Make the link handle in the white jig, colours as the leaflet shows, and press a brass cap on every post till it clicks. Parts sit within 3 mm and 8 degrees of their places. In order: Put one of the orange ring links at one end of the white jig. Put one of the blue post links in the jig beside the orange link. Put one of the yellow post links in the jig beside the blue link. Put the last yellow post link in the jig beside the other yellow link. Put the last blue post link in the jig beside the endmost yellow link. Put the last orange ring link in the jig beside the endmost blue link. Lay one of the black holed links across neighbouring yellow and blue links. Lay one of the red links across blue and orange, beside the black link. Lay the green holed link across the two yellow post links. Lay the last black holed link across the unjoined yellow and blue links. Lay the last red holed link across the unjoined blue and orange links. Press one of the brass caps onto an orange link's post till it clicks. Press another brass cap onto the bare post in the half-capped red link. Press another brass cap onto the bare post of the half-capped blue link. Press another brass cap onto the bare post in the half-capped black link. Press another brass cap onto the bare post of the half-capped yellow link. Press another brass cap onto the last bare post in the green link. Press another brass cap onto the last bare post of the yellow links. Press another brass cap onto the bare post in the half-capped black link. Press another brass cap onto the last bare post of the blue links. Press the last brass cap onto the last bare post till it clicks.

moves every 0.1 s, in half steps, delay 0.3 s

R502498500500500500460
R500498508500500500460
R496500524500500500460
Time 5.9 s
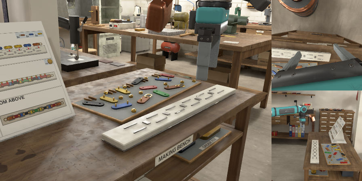C519 R537534390500600500460500409110

R488504551500500500460
R479508579500500500474
R472512607
R464514626
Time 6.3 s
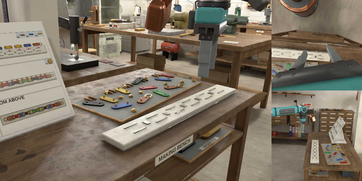C519 R536534394500600500460500409040

R462516639
R460514647
R460516649
R459516651
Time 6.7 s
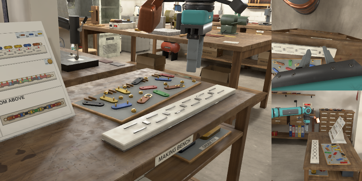C519 R531536409500600500460500409040

R459516651
R459516651
R460516649
R460516649
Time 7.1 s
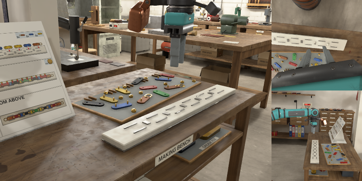C519 R525539431500600499460500409040

R458516649
R458518649
R461516643
R465516632
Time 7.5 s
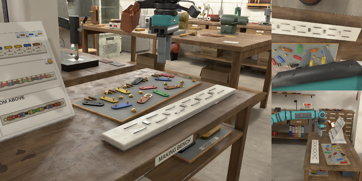C519 R518541453500600499460500409040

R471512609
R478508583
R486504554
R492500529
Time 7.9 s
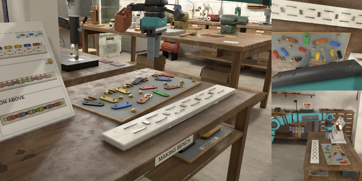C519 R512544474500600500460500409040

hold
hold
hold
hold
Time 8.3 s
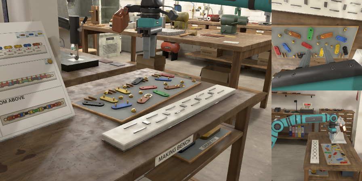C519 R510545481500600500460500409040

hold
hold
R501496494
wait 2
R503496496
R502496498
hold
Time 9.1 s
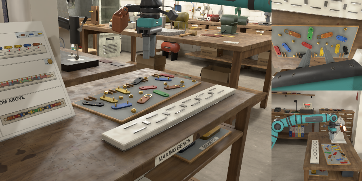C519 R510545481500600500460500409040

hold
R506502501500494500500
R513508507500488500500
R522518514500478500500
R530528522500470500500
R539536530500460500500
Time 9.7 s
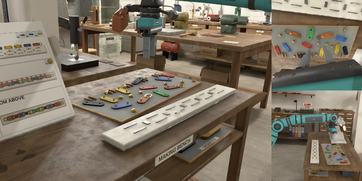C519 R511546481500600500463500407040

R546542535500454502500
R550544538500452502500
R552548538500450500500
R552548538500450500500
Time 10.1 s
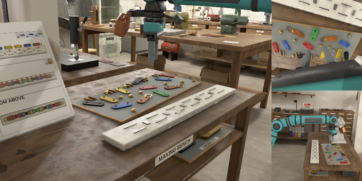C519 R516550485500600500478500402040

R550548538500450500500
R550548538500450500500
R552548538500450500500
R550548538502448500500
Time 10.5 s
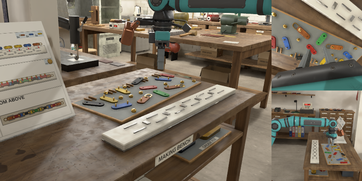C519 R523558491500600499504499400040

R550548538502450500500
R546544535502452500500
R543540532500458500500
R534530525500466500500
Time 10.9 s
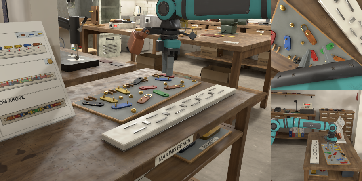C519 R530565497500600500530500405040

R525522517500476500500
R517512509500486500500
R509506504500492500500
hold
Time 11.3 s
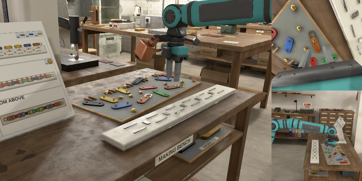C519 R536571502500600500549500413040

hold
hold
hold
R500510498
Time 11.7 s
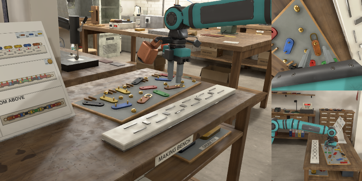C519 R537572503500600499552500414040

R500524500
R500532500
R500532498
R500524498
R501518496
R500512498
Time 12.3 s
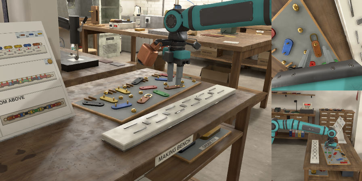C519 R537576503500600499551500414040

R500508498
hold
hold
hold
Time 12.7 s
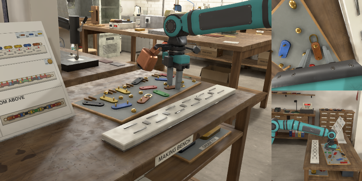C519 R537579503500600499551500414040

R500498498
R500494498
hold
R500494498500500500484
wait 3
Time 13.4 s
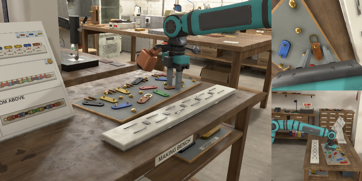C519 R537579503500600500551500414040

hold
R501496496500500500495
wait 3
R502484498
R504472499
R513454494502498500500
R529444489502494500500
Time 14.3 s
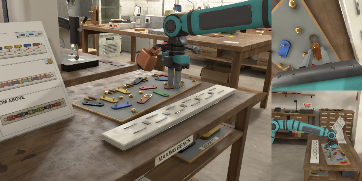C519 R537578503500600499551500414027

R552444481500488500500
R576450474500484500500
R598464466500480500500
R611476462500478500500
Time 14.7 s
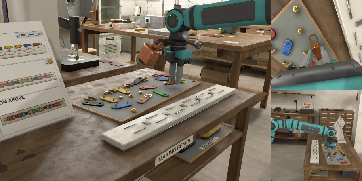C519 R541571502500600500554500416027

R620486459500478498500
R622494460500476498500
R615502461500478498500
R604510465500480500500
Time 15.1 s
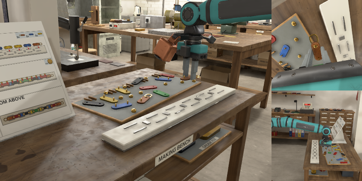C519 R555567497499600500562500422027

R583518471500484500500
R561522477500488500500
R537518485
hold
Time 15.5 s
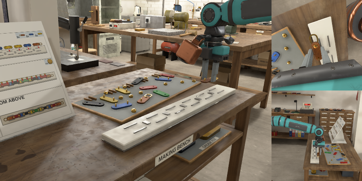C519 R572569492499600500571500430027

hold
hold
hold
R503506494500498500500
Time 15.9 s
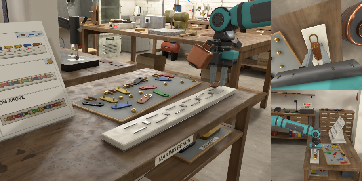C519 R575571490500600500573500431027

R504514491
R504518491
R503518493
R503514496
R502510498
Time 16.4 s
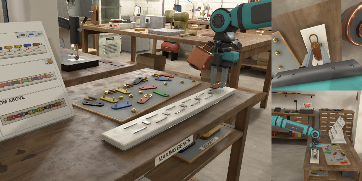C519 R576573490500600500573500432027

hold
hold
hold
hold
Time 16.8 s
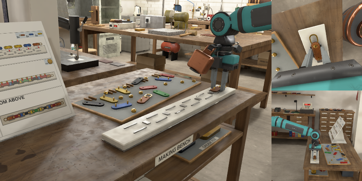C519 R576575490500600500573500432027

hold
R499496496
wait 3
R500498498
hold
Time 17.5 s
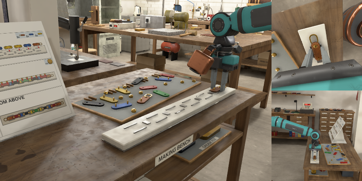C519 R576575490500600500573500432027

hold
R500498498500500500513
hold
hold
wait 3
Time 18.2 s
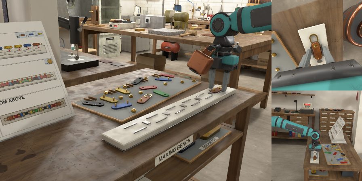C519 R576576490500600500573500432040

R500484498
R500470498
R493460505500506500500
R483456513500512500500
R464464528500522500500
R448470541500532500500
R433480555500542500500
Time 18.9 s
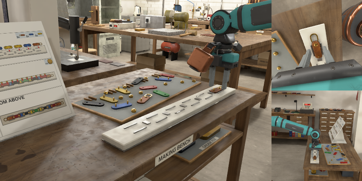C519 R575571490500600500572500430040

R423486563500548500500
R418492568500552500500
R416494570502554500500
R416496570502554500500
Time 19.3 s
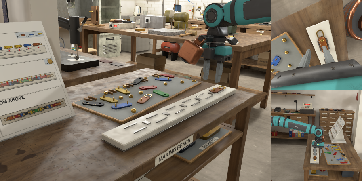C519 R568568496500600499560500420040

R416498570502554500500
R416498570500554500500
R416498570500554500500
R413498571500554500500
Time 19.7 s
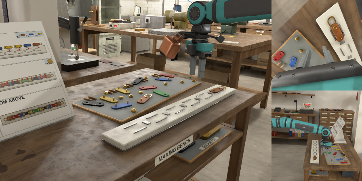C519 R555567507500600500536500407040

R416500570502554500500
R421506564502550500500
R428512558502546500500
R442520546502536500500
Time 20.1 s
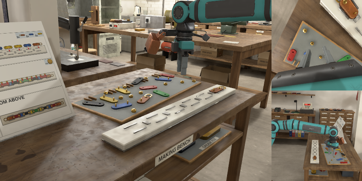C519 R541567519500600499505499400040

R459524535502526500500
R476520520502516500500
hold
hold
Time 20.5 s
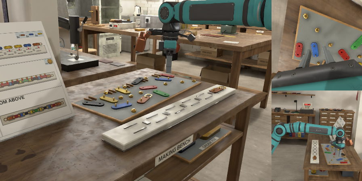C519 R531569527500600500485500401040

hold
R500498498
hold
R500500498
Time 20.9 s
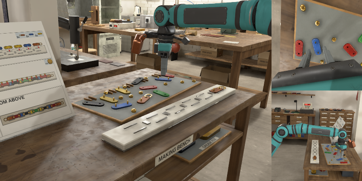C519 R529572529500600500480500402040

R500512498
R501526496
R501532496
R501532496
R500522498
R500514498
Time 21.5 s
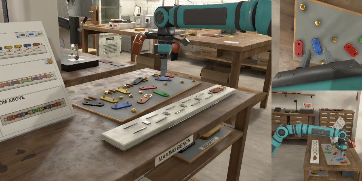C519 R529574529500600500480500402040

hold
hold
hold
R500498498500500502484
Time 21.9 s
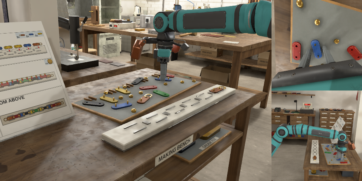C519 R529578529500600500480500402040

hold
hold
hold
hold
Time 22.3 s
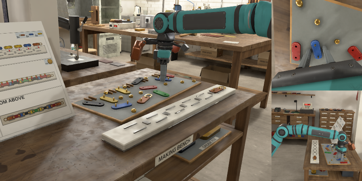C519 R529579529500600500480500402027

R503498496500500500495
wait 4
R500486498
R501472496
R507454487500496500500
R513442474500488500500
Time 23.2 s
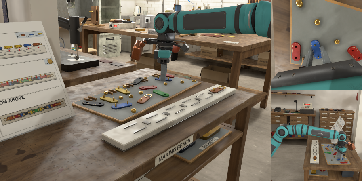C519 R529579528500600500480500402027

R525442454500478500500
R535448435500468500500
R546464417500458500500
R553476404500452500500
